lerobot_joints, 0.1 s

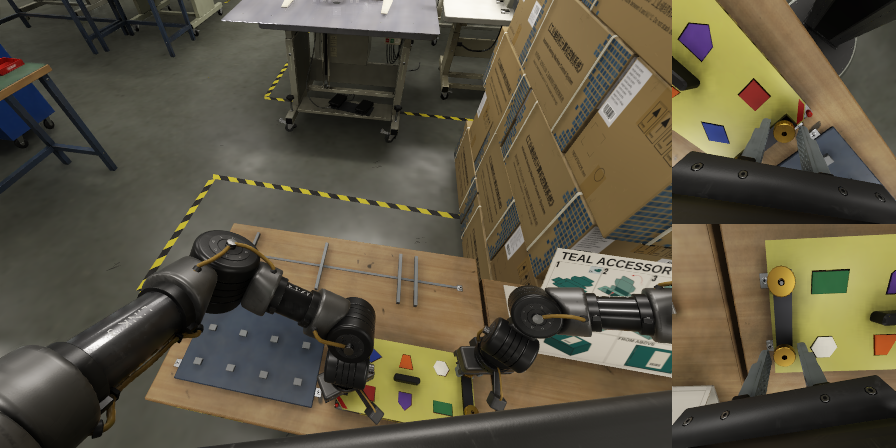R joints 40 57 -94 117 -54 -43 141, 257 -341 47, 0 0 -100, 9 100 0, 37. L joints 59 -13 -120 92 -68 -31 -145, 254 -41 47, 0 0 -100, -32 95 0, 37. Torso joints 935. Base. Head -6 52. Camera 125 -8 817, 62 -6 -78, -10 -100 0
{"right_j1.pos": 39.6, "right_j2.pos": 57.0, "right_j3.pos": -94.1, "right_j4.pos": 116.6, "right_j5.pos": -54.3, "right_j6.pos": -43.1, "right_j7.pos": 141.5, "right_grip.pos": 34, "left_j1.pos": 58.7, "left_j2.pos": -13.0, "left_j3.pos": -120.4, "left_j4.pos": 91.7, "left_j5.pos": -68.4, "left_j6.pos": -31.1, "left_j7.pos": -144.6, "left_grip.pos": 34, "t1.pos": 935.5, "forward.pos": 0.0, "left.pos": 0.0, "turn_left.pos": 0.0, "pan.pos": -5.7, "tilt.pos": 51.5}

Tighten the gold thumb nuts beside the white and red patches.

{"right_j1.pos": 42.4, "right_j2.pos": 56.7, "right_j3.pos": -98.1, "right_j4.pos": 116.8, "right_j5.pos": -52.6, "right_j6.pos": -42.9, "right_j7.pos": 110.8, "right_grip.pos": 34, "left_j1.pos": 55.1, "left_j2.pos": -10.9, "left_j3.pos": -114.9, "left_j4.pos": 90.9, "left_j5.pos": -73.2, "left_j6.pos": -34.5, "left_j7.pos": -115.9, "left_grip.pos": 34, "t1.pos": 934.9, "forward.pos": 0.0, "left.pos": 0.0, "turn_left.pos": 0.0, "pan.pos": -5.7, "tilt.pos": 51.5}
